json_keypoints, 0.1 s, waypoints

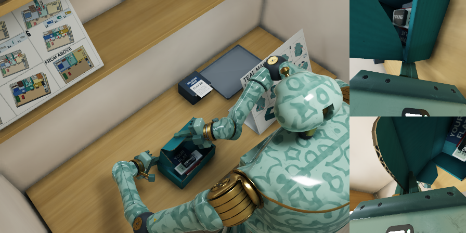R 410 140 217, 64 63 -44, -50 -10 -86, 8. L 455 214 50, 7 -82 -58, -5 57 -82, 0. Base. Camera -163 523 1365, 47 -31 -83, -60 -80 -5
{"right": {"points": [333.6, 65.2, 270.5, 417.4, 141.8, 229.1, 403.4, 139.1, 205.2]}, "left": {"points": [447.0, 312.2, 118.8, 454.8, 220.2, 41.6, 455.9, 208.7, 58.0]}, "base": [0.0, 0.0, 0.000]}

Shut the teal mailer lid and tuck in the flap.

{"right": {"points": [322.2, 63.3, 241.2, 413.0, 141.3, 224.1, 404.7, 139.7, 196.8]}, "left": {"points": [448.4, 312.4, 118.3, 455.1, 220.4, 40.9, 456.0, 208.9, 57.2]}, "base": [0.1, 0.0, 0.000]}
